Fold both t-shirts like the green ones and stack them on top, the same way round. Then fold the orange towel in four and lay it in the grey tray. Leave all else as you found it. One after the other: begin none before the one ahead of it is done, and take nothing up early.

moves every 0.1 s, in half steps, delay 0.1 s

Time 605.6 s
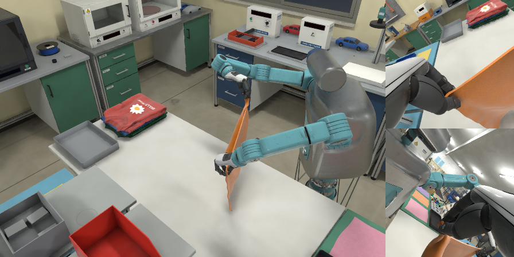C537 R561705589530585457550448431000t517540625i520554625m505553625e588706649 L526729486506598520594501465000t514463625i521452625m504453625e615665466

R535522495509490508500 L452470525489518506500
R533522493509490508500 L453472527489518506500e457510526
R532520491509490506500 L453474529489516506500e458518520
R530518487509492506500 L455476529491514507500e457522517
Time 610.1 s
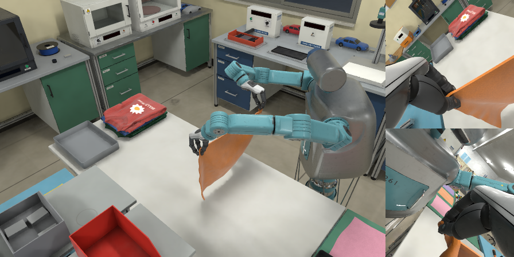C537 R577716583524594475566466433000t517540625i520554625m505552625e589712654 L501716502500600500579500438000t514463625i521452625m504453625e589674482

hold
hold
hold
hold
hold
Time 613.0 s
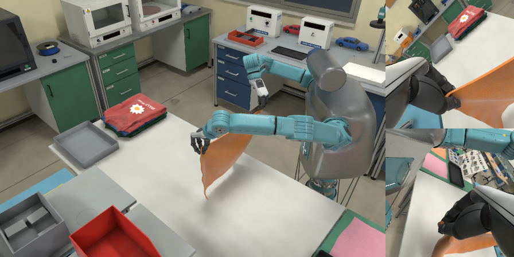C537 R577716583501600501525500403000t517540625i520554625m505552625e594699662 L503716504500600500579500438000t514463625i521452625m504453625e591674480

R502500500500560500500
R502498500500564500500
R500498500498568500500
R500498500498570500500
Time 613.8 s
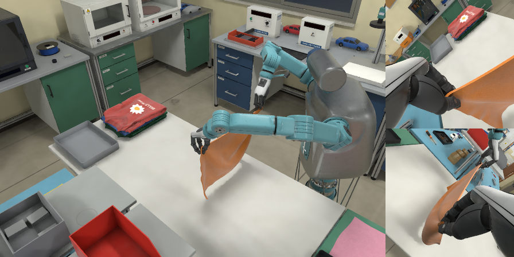C537 R577716583501600500434501425000t517541625i520554625m505549623e603685672 L503716504500600500579500438000t514463625i521452625m504453625e591674480

R502498498500572500500
R502500500500572500500m499499500
R500500500500570500500
R500500500500570500500
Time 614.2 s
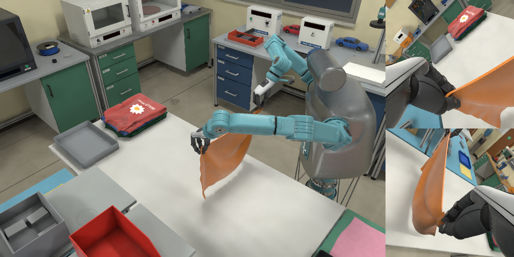C537 R577716583501600500405501469000t516542625i520555626m505542621e607673666 L503716504500600500579500438000t514463625i521452625m504453625e591674480

R500500500500572500500
R500500498500572500500i499478490e511458433
R500500498502570500500
R500500500502570500500t503532484
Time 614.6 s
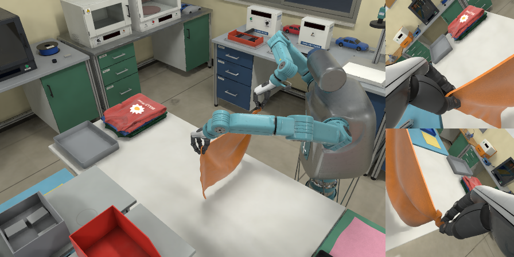C537 R577716583501600500402501521000t516542625i521555626m504542621e608664653 L503716504500600500579500438000t514463625i521452625m504453625e591674480

R500500500500570500500
R500500500500570500500m501499499
R500500500502568500500
R502500500502566500500e505492442
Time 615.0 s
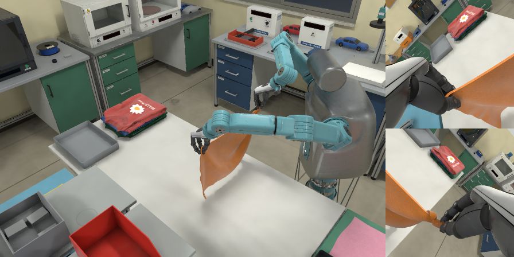C537 R577716583501600500425501566000t516543624i522555626m505543621e609660639 L503716504500600500579500438000t514463625i521452625m504453625e591674480

R500500500502564500500
R500498500500562500500
R500500500500558500500
R500500500502556500500
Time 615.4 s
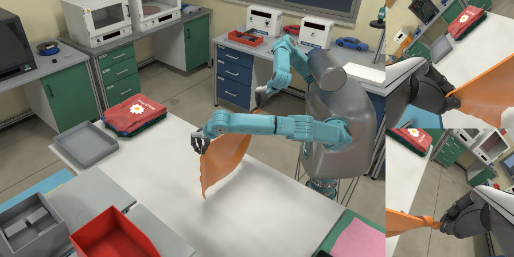C537 R577716583500600500464500593000t516544624i522555626m505543621e609660628 L503716504500600500579500438000t514463625i521452625m504453625e591674480

R500500500502548500500
R500500500500538500500e501504478
R500500502500522500500
hold
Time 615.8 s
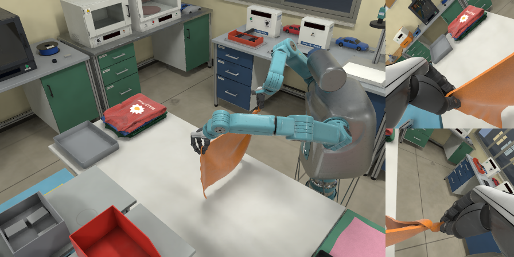C537 R577716583500600500495500600000t516544624i522555626m505543621e609662621 L503716504500600500579500438000t514463625i521452625m504453625e591674480

hold
hold
hold
hold
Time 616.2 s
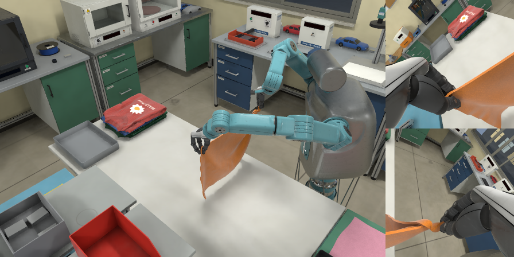C537 R577716583500600500497500600000t516544624i522555626m505543621e609662621 L503716504500600500579500438000t514463625i521452625m504453625e591674480

hold
hold
hold
hold
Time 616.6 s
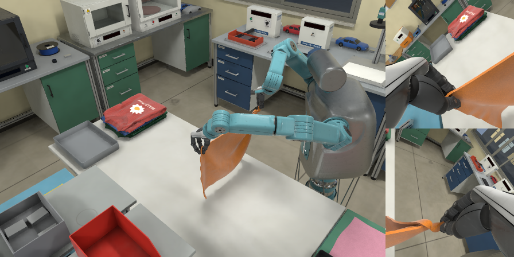C537 R577716583500600500496500600000t516544624i522555626m505543621e609662621 L503716504500600500579500438000t514463625i521452625m504453625e591674480

hold
R500508502497496504500 L502486502504504501500
R499514504495492507500e494502523 L503470505508506503500
R497518506492488509500e487508532 L505460505509508506500
R493520507492486509500e488508535 L507458507509510506500
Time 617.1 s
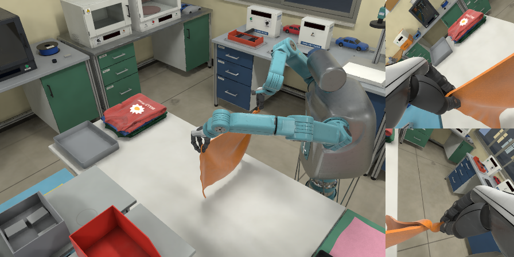C537 R577718583498600499493501600000t516544624i522555626m505543621e609662623 L503713504499600503577503437000t514463625i521452625m504453625e591674480

R493524507492486511500 L509454509509510506500
R493526505490484513500 L508450511511510506500
R491526505490484515500e488510539 L510448514513512506500
R487528506490482515500e479522541 L512448516513512506500
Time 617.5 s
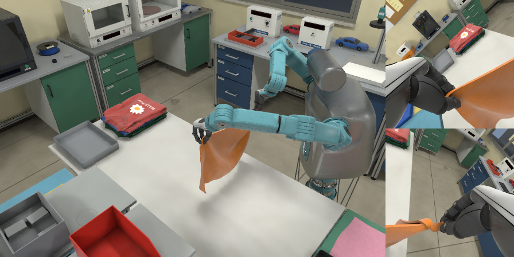C537 R575723584490599491482507598000t516544624i522555626m505543621e607663630 L505703507495599510572511432000t514463625i521452625m504453625e592673480

R485532506488480514500 L513446518513512506500
R485534504488480514500 L515444521515514508500
R484536501487480516500 L519440523517516509500
R480538501487478518500 L521440524517516509500
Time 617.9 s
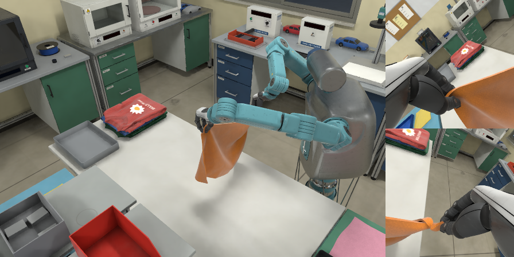C537 R572729585481596481467512594000t516544624i522555626m505543621e603666638 L507692511491597521565522427000t514463625i521452625m504453625e592672480

R476538498487476520500 L522442528517516509500
R474538496485474520500 L525444532517516509500
R473540494485474520500 L527448535519516509500
R471542493485476520500 L527452537519516509500
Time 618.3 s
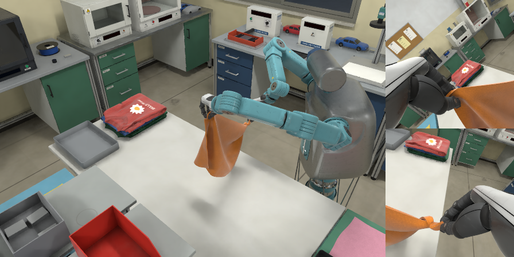C537 R566737584473590467449516585000t516544624i522555626m505543621e601670646 L512679518487593534554535423000t514463625i521452625m504453625e593671481

R469542493485476520500e480546535 L529454537518518511500
R467542491485474520500e475564543 L530458539518518511500
R465542488485474520500e475574541 L532462542519516509500
R464542486485476520500e478578539 L532466542519516509500
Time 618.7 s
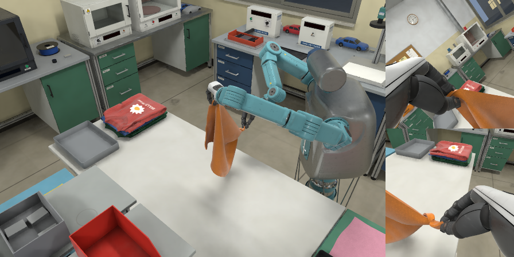C537 R560746581468582452432516572000t516544624i522555626m505544621e597680653 L518669526485587548541549423000t514463625i521452625m504453625e595670479

R462540486487476520500e484580538 L532472542517516509500
R464536486487476520500e488586535 L532478542517516509500
R464534484487478518500e493586533 L532482542517516509500
R462534484485480518500e499586534 L530486539517516509500
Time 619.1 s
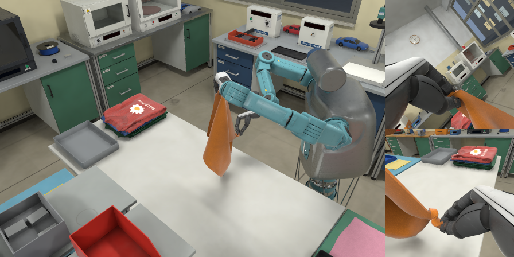C537 R552754577468571438418512556000t516544624i522555626m505544621e594697661 L525662536486579560528561426000t514463625i521452625m504453625e598671475

R464530484487480516500e504582527 L529488537515514508500
R466528486489482517500e506578523 L529490537515514506500
R468526487490482515500e509574518 L527494537513512506500
R468524487490484513500e510570514 L523496534511510506500
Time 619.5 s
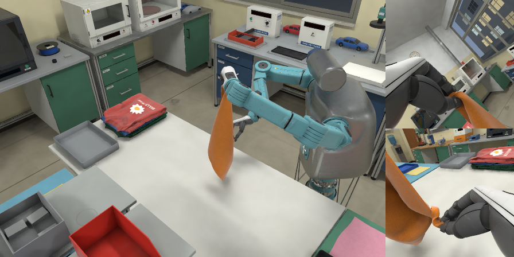C537 R545760573470561427410506542000t515544624i522555626m505544621e594714667 L531659545488571570516570431000t514463625i521452625m504453625e598673472

R472520487490486513500e513564510 L524496530511510506500
R477518490492488511500e512556504 L520498526510510504500
R485510495e508534501 L512498514506506503500
Re504514501
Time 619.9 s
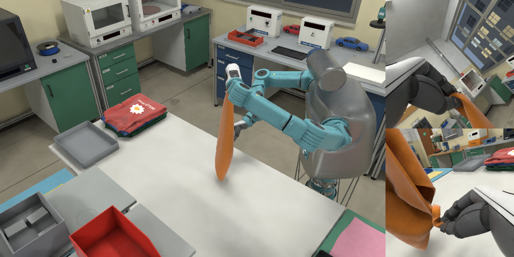C537 R540763570474554420405501531000t515544624i522555626m505544621e596727669 L536659552491565576508576436000t514463625i521452625m504453625e597675471

hold
L500500500
hold
hold
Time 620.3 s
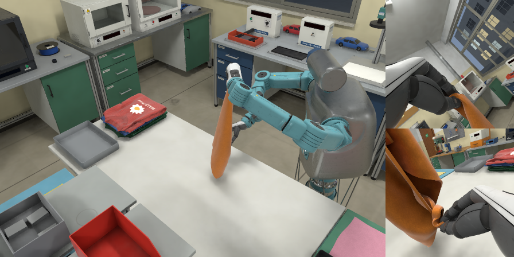C537 R539764570474553419405500531000t515544624i522555626m505544621e596729669 L537659552491564576507577436000t514463625i521452625m504453625e597675471

hold
hold
hold
hold
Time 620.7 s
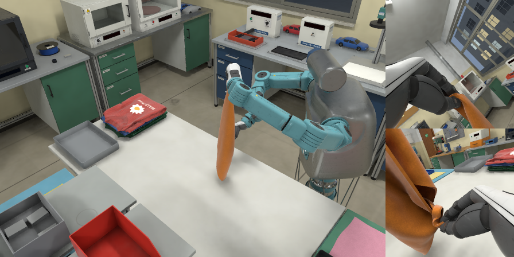C537 R539764570474553420405500531000t515544624i522555626m505544621e596729669 L537659552491564576507577436000t514463625i521452625m504453625e597675471

hold
hold
hold
hold
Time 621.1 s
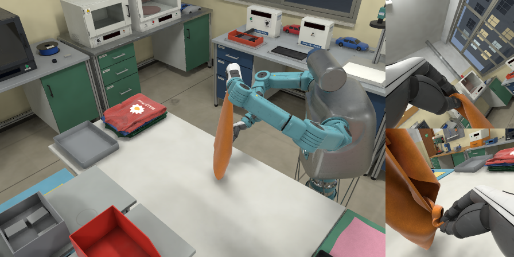C537 R539764570474553420405500531000t515544624i522555626m505544621e596729669 L537659552491564576507577436000t514463625i521452625m504453625e597675471

hold
hold
hold
hold
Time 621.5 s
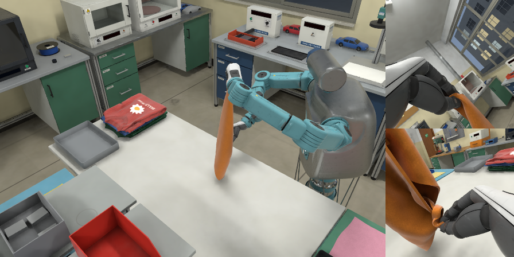C537 R539764570474553420405500531000t515544624i522555626m505544621e596729669 L537659552491564576507577436000t514463625i521452625m504453625e597675471

hold
hold
hold
hold
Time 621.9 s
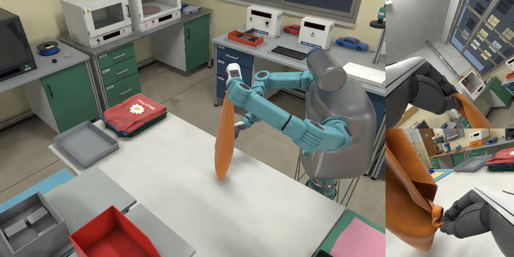C537 R539764570474553420405500531000t515544624i522555626m505544621e596729669 L537659552491564576507577436000t514463625i521452625m504453625e597675471

hold
hold
hold
hold
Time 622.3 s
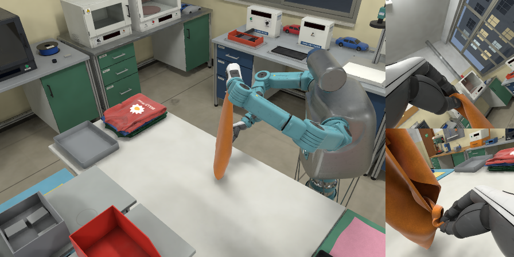C537 R539764570474553420405500531000t515544624i522555626m505544621e596729669 L537659552491564576507577436000t514463625i521452625m504453625e597675471

hold
hold
hold
hold
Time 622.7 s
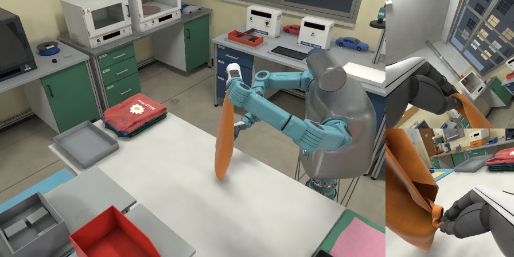C537 R539764570474553420405500531000t515544624i522555626m505544621e596729669 L537659552491564576507577436000t514463625i521452625m504453625e597675471

hold
hold
hold
hold
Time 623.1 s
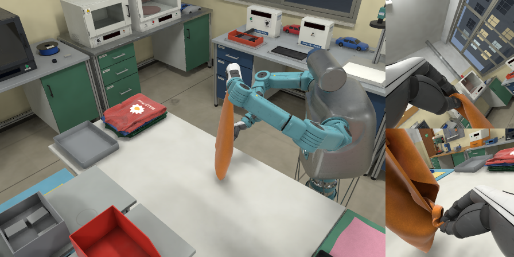C537 R539764570474553420405500531000t515544624i522555626m505544621e596729669 L537659552491564576507577436000t514463625i521452625m504453625e597675471

hold
hold
hold
hold
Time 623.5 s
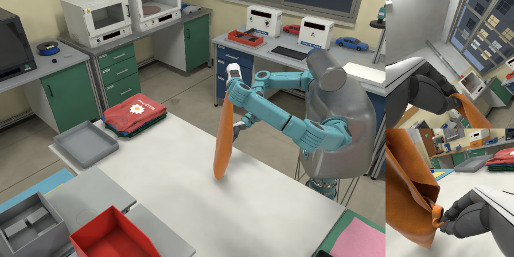C537 R539764570474553420405500531000t515544624i522555626m505544621e596729669 L537659552491564576507577436000t514463625i521452625m504453625e597675471

hold
hold
hold
hold
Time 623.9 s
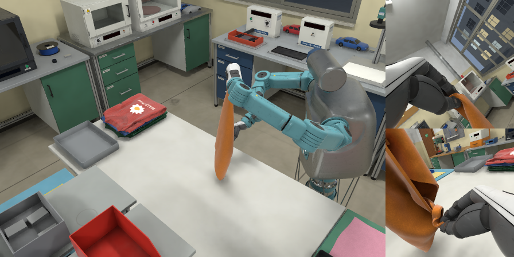C537 R539764570474553420405500531000t515544624i522555626m505544621e596729669 L537659552491564576507577436000t514463625i521452625m504453625e597675471

hold
hold
hold
hold
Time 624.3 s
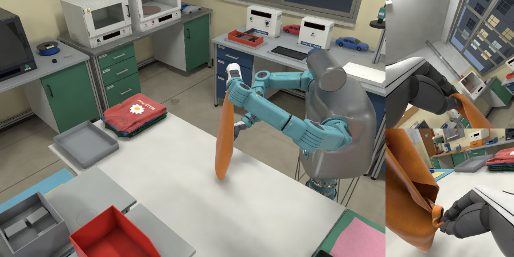C537 R539764570474553420405500531000t515544624i522555626m505544621e596729669 L537659552491564576507577436000t514463625i521452625m504453625e597675471

hold
Rt502520490i498486493m499503501
Rt500494499i499506499m499521505
Rt500473501i499523500m499533505
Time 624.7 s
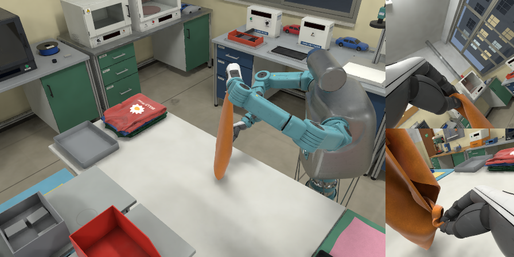C537 R539764570474553420405500531000t515544624i522555626m505544621e596729669 L537659552491564576507577436000t514463625i521452625m504453625e597675471

Rt501469501i499526499m499535504
Rt501467500i498524499m500527501
Rt500484499i498515498m500517499
Rt499494499i498508498m500511498
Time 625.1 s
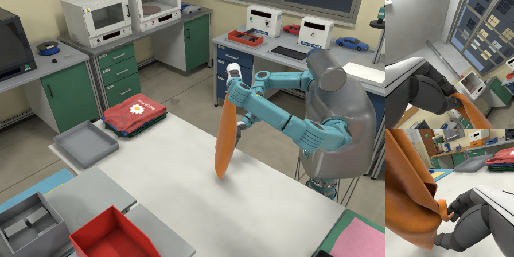C537 R539764570474553420405500531048t516517625i522582625m504578625e596729669 L537659552491564576507577436000t514463625i521452625m504453625e597675471

Rt499501500m500507499
Ri499499500m500503500
Ri499496501
Ri500494501m501499501
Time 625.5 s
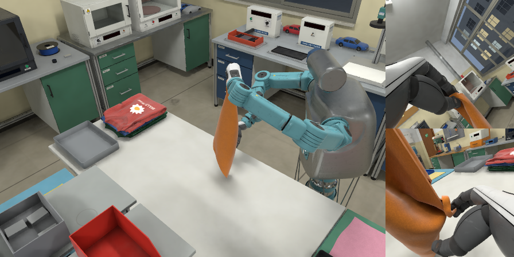C537 R539764570474553420405500531063t515511624i521591624m504588624e596729669 L537659552491564576507577436000t514463625i521452625m504453625e597675471

Ri500493501m501498501
R503500507i500493501m501498501
R506498515m501497500
R506496523i500496500m500497500
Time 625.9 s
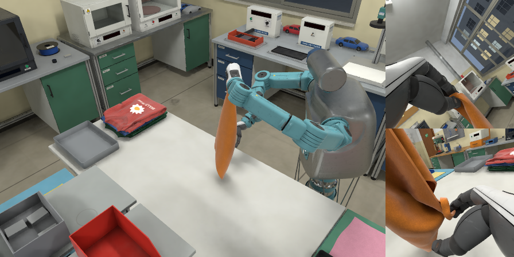C537 R539764570474553420405500531058t515512624i521584625m504586625e597729669 L537659552491564576507577436000t514463625i521452625m504453625e597675471

R507494530i500498500
R511494532498500502500i501500500m500498500e517492531
R513494534i500501500m500499500
R511496532
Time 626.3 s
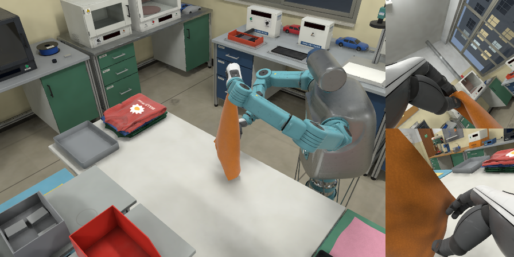C537 R541763576473553419405500531055t515512624i521580625m504583625e600728675 L537659552491564576507577436000t514463625i521452625m504453625e597675471

R509496532i500501500
R510496528
R508496524
R504498515
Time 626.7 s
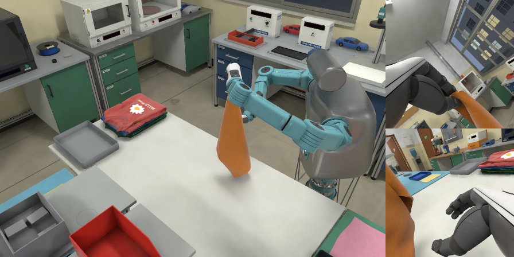C537 R543762583473552419405500531055t515512624i521582625m504582625e604727681 L537659552491564576507577436000t514463625i521452625m504453625e597675471

R501498504
hold
R500500500
hold
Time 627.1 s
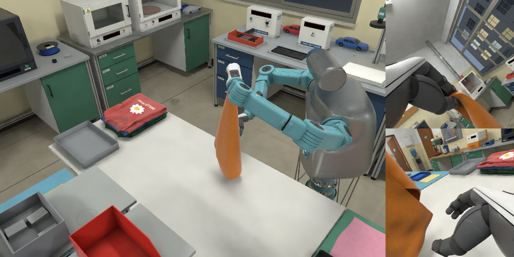C537 R544762584473552419405500531055t515512624i521582625m504582625e605726682 L537659552491564576507577436000t514463625i521452625m504453625e597675471

hold
hold
hold
hold
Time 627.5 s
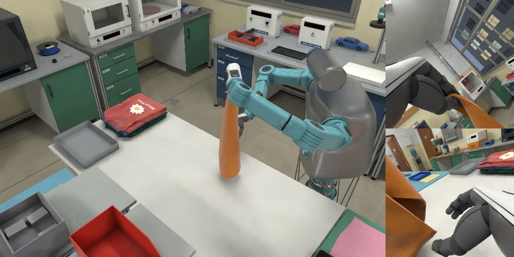C537 R544762585473552419405500531055t515512624i521582625m504582625e605726682 L537659552491564576507577436000t514463625i521451625m504453625e597675471

hold
hold
hold
hold
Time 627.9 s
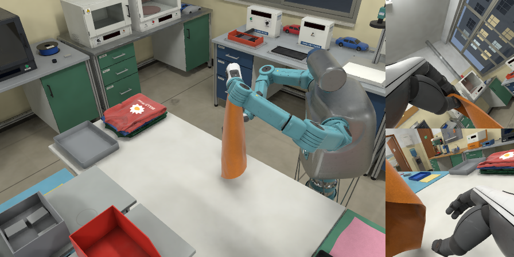C537 R544762585473552419405500531055t515512624i521582625m504582625e605726682 L537659552491564576507577436000t514463625i521451625m504453625e597675471

hold
hold
hold
hold
